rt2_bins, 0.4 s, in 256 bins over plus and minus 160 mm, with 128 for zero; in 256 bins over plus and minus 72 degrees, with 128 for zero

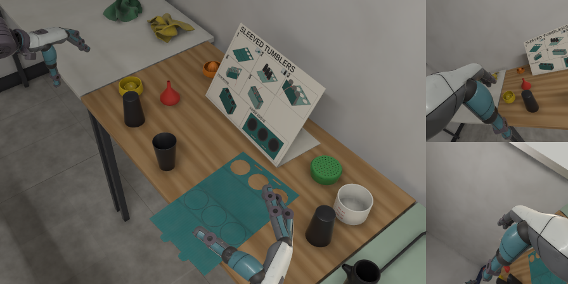R 624 -182 451, 20 98 10, 97 -21 12, 119, tips 21 -14 152, 30 130 154, 6 130 155. L 717 612 289, 29 -2 -96, -91 -31 -27, 119, tips 21 14 152, 30 -130 154, 6 -130 154. Base. Camera 287 -484 1125, 46 50 -73, 73 -68 0

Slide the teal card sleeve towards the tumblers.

0 128 128 128 128 128 128 0 128 128 128 128 128 128 128 128 128 150 128 113 92 122 149 0 128 128 128 128 128 128 128 128 128 128 128 128
